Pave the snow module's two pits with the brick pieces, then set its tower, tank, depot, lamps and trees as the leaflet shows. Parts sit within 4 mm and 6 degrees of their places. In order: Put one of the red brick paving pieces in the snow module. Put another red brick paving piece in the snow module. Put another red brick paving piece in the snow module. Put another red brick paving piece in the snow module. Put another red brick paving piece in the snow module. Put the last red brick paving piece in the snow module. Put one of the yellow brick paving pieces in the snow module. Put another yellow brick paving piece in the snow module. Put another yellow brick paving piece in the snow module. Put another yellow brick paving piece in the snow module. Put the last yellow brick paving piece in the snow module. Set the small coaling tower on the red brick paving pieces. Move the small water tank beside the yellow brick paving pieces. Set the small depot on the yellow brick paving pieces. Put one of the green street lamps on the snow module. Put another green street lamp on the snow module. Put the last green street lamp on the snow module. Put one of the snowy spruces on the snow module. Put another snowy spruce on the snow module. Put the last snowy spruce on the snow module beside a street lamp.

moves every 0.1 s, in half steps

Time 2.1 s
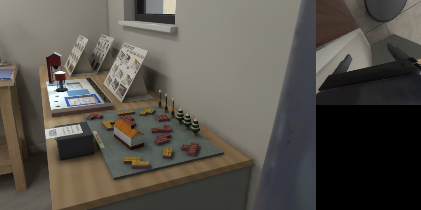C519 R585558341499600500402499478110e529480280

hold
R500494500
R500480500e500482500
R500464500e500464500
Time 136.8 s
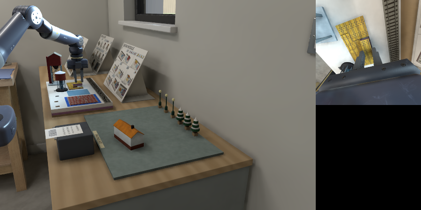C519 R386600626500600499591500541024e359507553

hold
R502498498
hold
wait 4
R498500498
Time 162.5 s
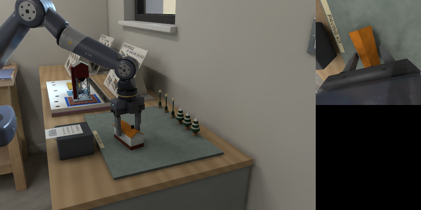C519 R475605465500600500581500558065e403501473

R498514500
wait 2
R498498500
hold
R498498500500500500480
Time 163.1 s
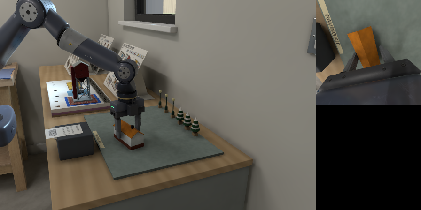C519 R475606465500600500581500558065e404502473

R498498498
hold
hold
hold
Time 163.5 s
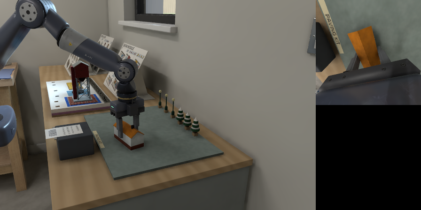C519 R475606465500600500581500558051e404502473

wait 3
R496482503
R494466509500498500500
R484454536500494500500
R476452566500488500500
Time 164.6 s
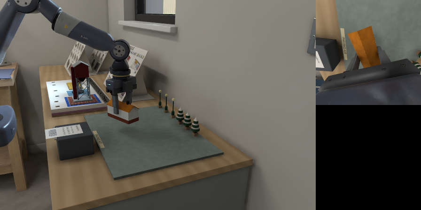C519 R468592487500600500568500574051e393490485

R468472608500460502500
R470474608500460502500
R468478608502458500500
R468480610502458500500
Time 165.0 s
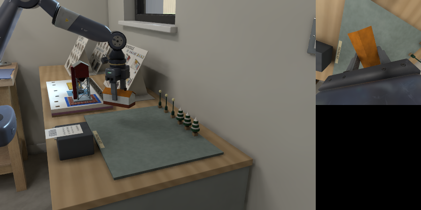C519 R460586514500600500538500593051e388486495

R468482608500456500500
R467484606500456500500
R466486608500456500500
R467488606500454500500
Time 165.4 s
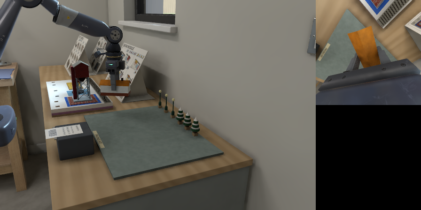C519 R454583535501600499509501600051e384486506

R465490606502452502500
R463490605502454502500
R461492605502452500500
R460494601500450500500
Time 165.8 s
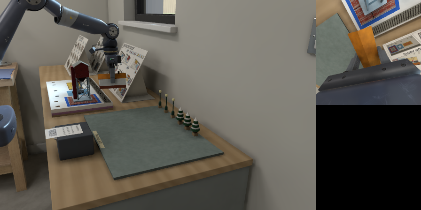C519 R445581562500600500469500595051e381489516

R458496600500450500500
R457498596502450500500
R453498596502448500500
R450500593500448500500
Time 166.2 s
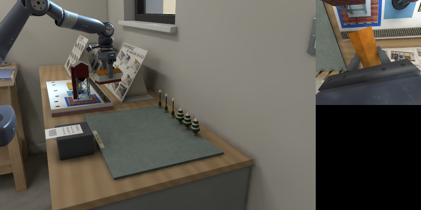C519 R436581584500600500435500576051e378494528

R446502592500446500500
R443504586502446500500
R438506583502446500500
R435506575500446500500
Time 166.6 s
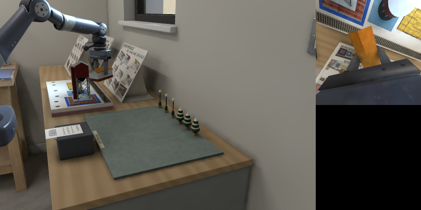C519 R423582604501600500410501543051e374500538

R428508573500444500500
R423510567502444500500
R417512556502444500500
R412516549500446500500
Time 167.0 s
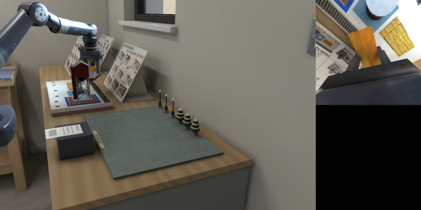C519 R409585618501600501400501506051e367504547

R407518538500448500500
R406518528500450502500
R412518517502460502500
R426520506502474500500
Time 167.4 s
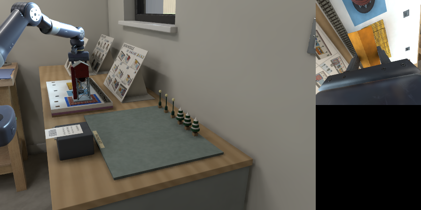C519 R389589626500600501406500467051e358504550

R449520500500486500500
R467520496
R485510497
hold
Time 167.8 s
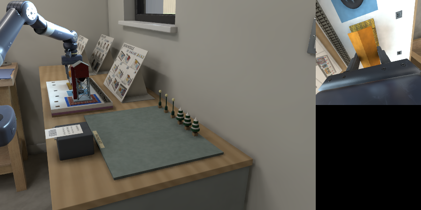C519 R378594627500600501409501459051e354503551

hold
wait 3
R501498496
hold
R501498496
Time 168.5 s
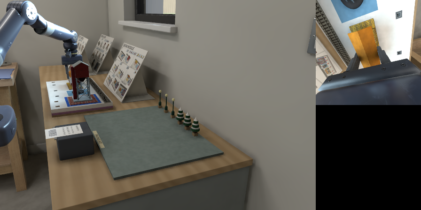C519 R379594626500600501409500459051e354503551

hold
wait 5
R500500498
R500504498500500502500
R500508498
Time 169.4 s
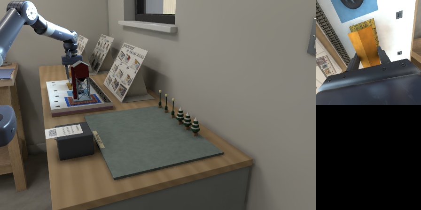C519 R379595626500600501409500459051e355503551

R502510498
R499510496
R499508496
R500506498
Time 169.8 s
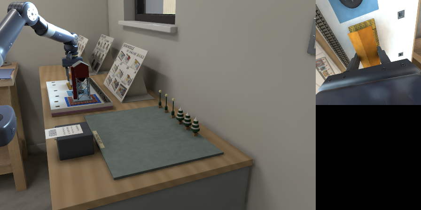C519 R379597626499600501409500459051e355504551

R500506498
R500504498
R500498498
hold
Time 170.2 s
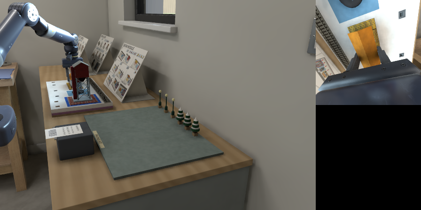C519 R379598626499600501409500459051e355504552

hold
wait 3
R500498498500500500512
hold
hold
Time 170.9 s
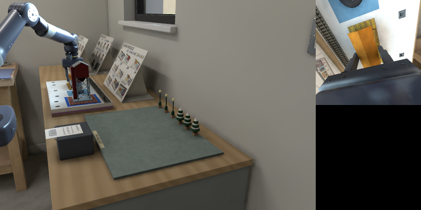C519 R379598626499600501409499459063e355504552

hold
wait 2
R499480496
R501460496
R509436492
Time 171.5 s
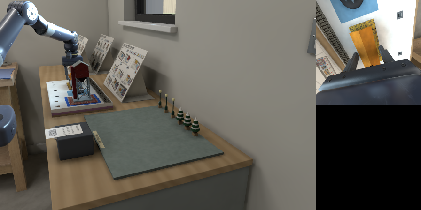C519 R379594626499600501409500459063e355503551

R522426488502502500465
R558434473504508501500
R589456457505516503500
R604472448507522503500
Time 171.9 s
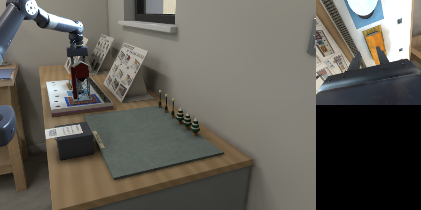C519 R388582622499600503407500463046e360497544

R602480446509526502500
R601486444511530502500
R603488440513532502500
R600492438513534502500
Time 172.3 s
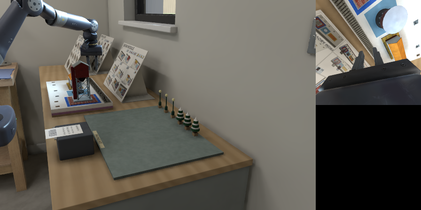C519 R414578609498599512401499486028e369494535

R598494437514536499500
R598498435514538499500
R595502431514540497500
R593506431516542497500
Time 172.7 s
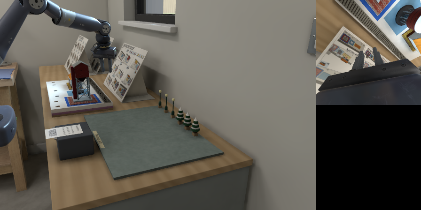C519 R436578595503597522401500516028e377491525

R591508432517544495500
R592512430517546493500
R590514428515546491500
R587518431515546491500
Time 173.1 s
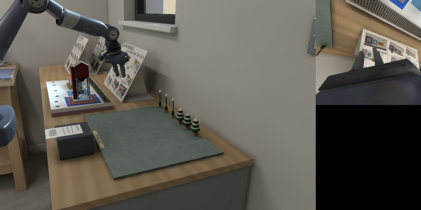C519 R457580580517594531412500548028e383491517

R589522430514548489500
R591524432514548487500
R589526434512546488500
R592532436510546486500
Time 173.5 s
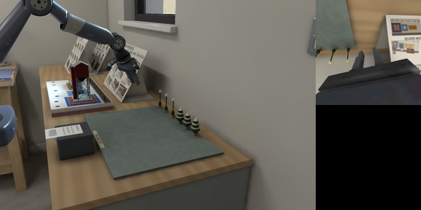C519 R477586565535588531435499576028e390494512

R593532442510544486500
R581532456506534489500
R567532469504524489500
R550528482501514494500
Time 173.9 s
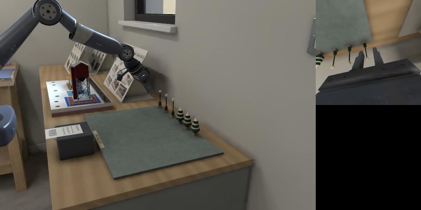C519 R495594555550583524458499591028e398502511

R529522492
R512512498
hold
hold
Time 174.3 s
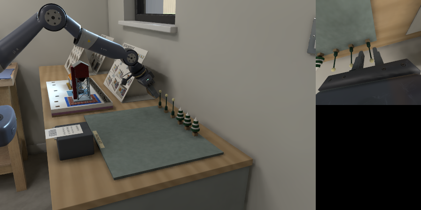C519 R499597554551583522460500591028e401506511

hold
hold
hold
hold
R498498500
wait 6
R504510501502500500496
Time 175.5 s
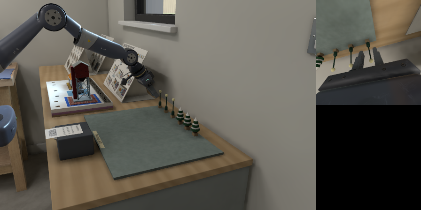C519 R499597554551583522459500591028e401506511

R511522506
R518530507
R518530507
R515526505
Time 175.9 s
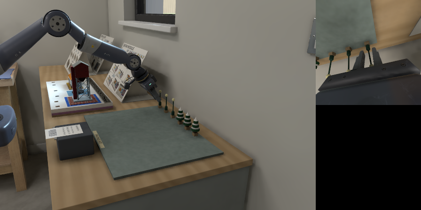C519 R502603556551583523459499591024e405512513

R513522506
R509514504
R504508501
R502502500
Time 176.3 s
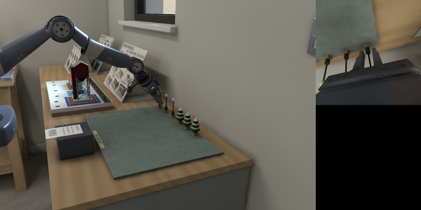C519 R505607557551583523459499591024e407517514

hold
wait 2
R498498498500500500484
hold
hold
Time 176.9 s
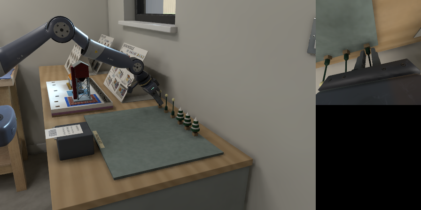C519 R505607557551583523459499591015e407517514

hold
hold
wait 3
R500482498
R496462501
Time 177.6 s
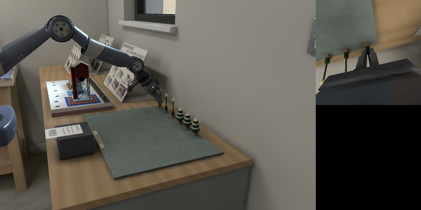C519 R505605557551583523459499591013e407516514

R480440510
R457428520
R437420530
R422418537
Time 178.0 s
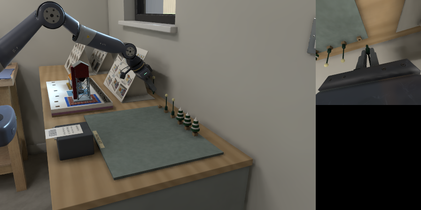C519 R494589563551583523459499591013e398504514

R412424543
R411432543
R407438544
R403442545500500500500
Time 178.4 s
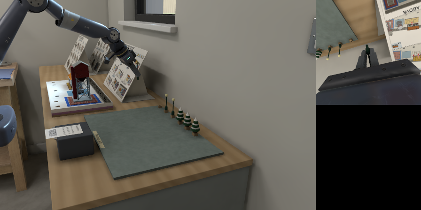C519 R477576571551583523459500591013e383490515

R401448545
R401454545
R395460548
R393468547
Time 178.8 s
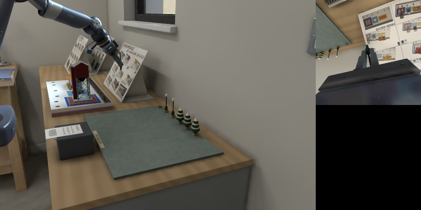C519 R452565584551583523459500591013e369481516

R391474547
R393480547
R391488547500500500500
R391496547
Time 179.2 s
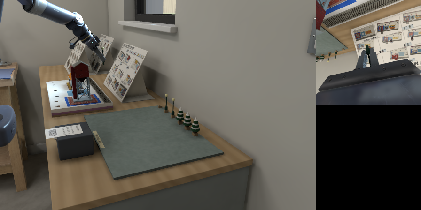C519 R428562594552583523459500591013e356477516

R389504548
R393508547
R392516545
R392524545
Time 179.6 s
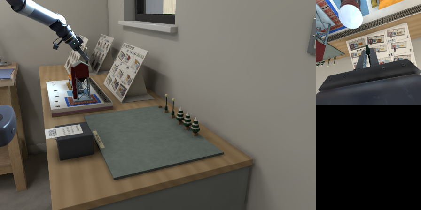C519 R407564604552583522459500591013e348476520

R393530547
R396534544
R394540544
R400544543
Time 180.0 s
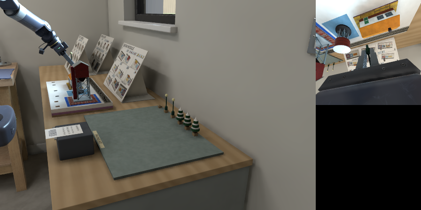C519 R380573615552583522459501591013e340480529

R401550545
R402554543
R408556540
R414560539
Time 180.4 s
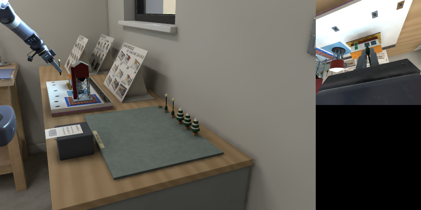C519 R359585625552583522460501591013e332487540

R427558534
R444552525
R464542515
R479530508
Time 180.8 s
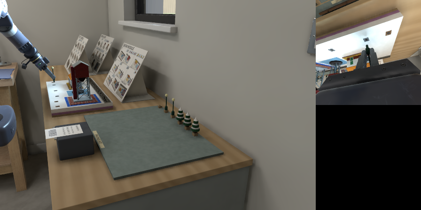C519 R348596630552583522459501591013e325496549

R491514504
hold
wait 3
R502500498
hold
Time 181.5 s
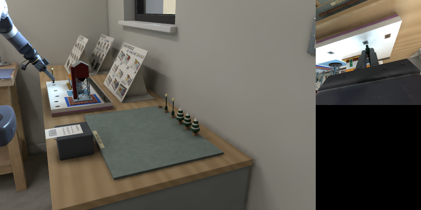C519 R348597631551583522459501591013e325497550

R504498497
R502498498
hold
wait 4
R501500496
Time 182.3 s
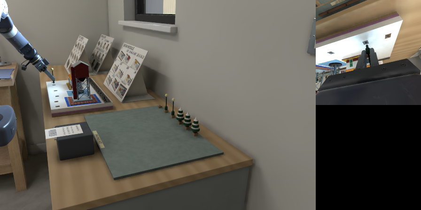C519 R348598630551583522459501591013e325497550

R501504496
R501508496
R501508496
R501506496
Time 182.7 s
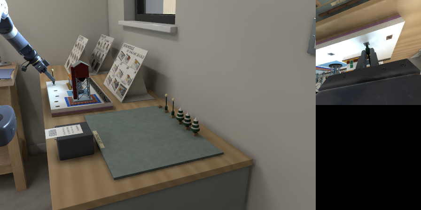C519 R348599630551583522459501591013e325498550

R500506498
R500508498
R500508498
R502508498
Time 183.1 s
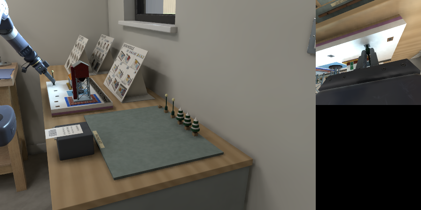C519 R348601630551583522459501591013e325498551

R502510498
R500510498
R500506498
R500504498
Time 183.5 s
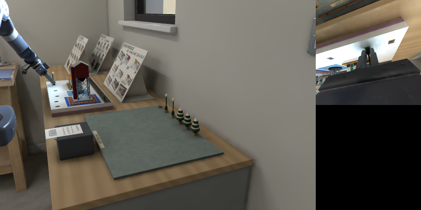C519 R348603630551583522459501591013e324500552

hold
hold
R500498498500500500512
hold
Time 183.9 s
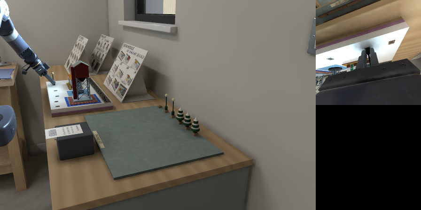C519 R348604630551583522459501591014e324500552

hold
hold
hold
hold
R493484493
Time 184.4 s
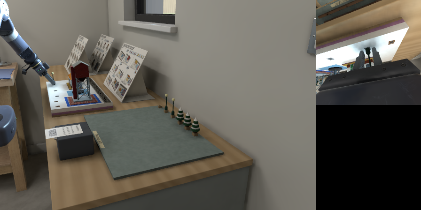C519 R348603630551583522459501591025e324500552

R482464489
R474438482
R479418475500500500503
R510406466
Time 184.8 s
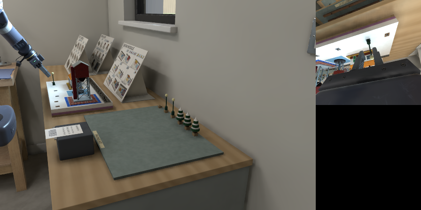C519 R343589626551583523459501591028e323492545

R545402459
R577414455
R595432455
R606448457
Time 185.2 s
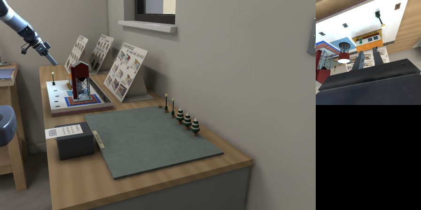C519 R358573618551583523459500591028e330481531

R610454457
R612462458
R612468458
R616474458
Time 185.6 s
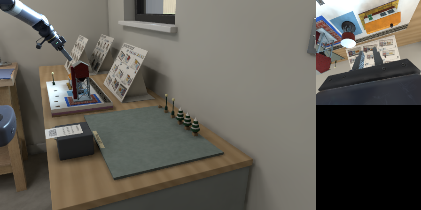C519 R386564608551583523459500591028e339475521

R616478458
R618482457
R616488456
R613492454
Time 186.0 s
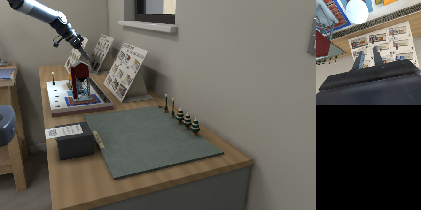C519 R412561599551583523459500591028e347474516

R613496454
R613502452
R612506448
R612510444
